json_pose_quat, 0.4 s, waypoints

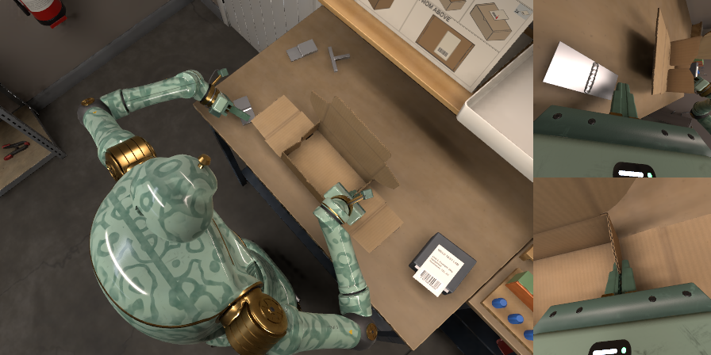R 494 -113 26, 60 14 -78, 0 -98 -18, 2. L 415 309 39, 41 -64 -64, -16 -75 65, 0. Base. Camera 159 -331 1225, 14 34 -93, 77 -63 -12
{"right": {"position": [0.494, -0.113, 0.026], "rotation": [0.086, -0.944, 0.029, -0.317], "gripper": 0.002}, "left": {"position": [0.415, 0.309, 0.039], "rotation": [0.356, 0.906, 0.000, 0.228], "gripper": 0.000}, "base": [0.000, 0.000, 0.000]}

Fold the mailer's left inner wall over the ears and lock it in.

{"right": {"position": [0.494, -0.113, 0.019], "rotation": [0.087, -0.943, 0.029, -0.319], "gripper": 0.000}, "left": {"position": [0.412, 0.266, 0.029], "rotation": [0.376, 0.896, 0.003, 0.236]}}
